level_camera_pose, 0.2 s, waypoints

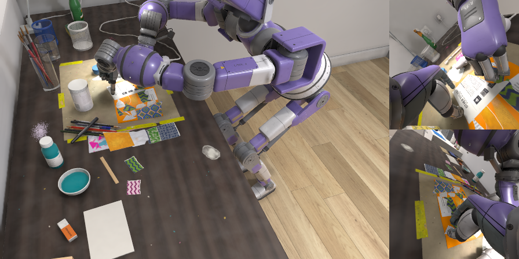R -185 754 1003, 0 100 0, -39 0 -92, 16, tips 15 31 124, 21 61 125, 4 62 125, -12 57 122. L -309 742 961, -13 99 -4, 33 0 -94, 34, tips 15 -13 125, 15 -80 126, 7 -44 74, -10 -40 66. Camera 770, 0 71 70, 100 0 0
R454688501500600500461500408016t500500500i500500500m500500500r500500500 L423685490487599496533500406034t500500500i500500500m500500500r500500500

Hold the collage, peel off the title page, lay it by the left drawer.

R454689501501600500466500406014t500501499m500499499r500501500 L424686490487599498527501404034
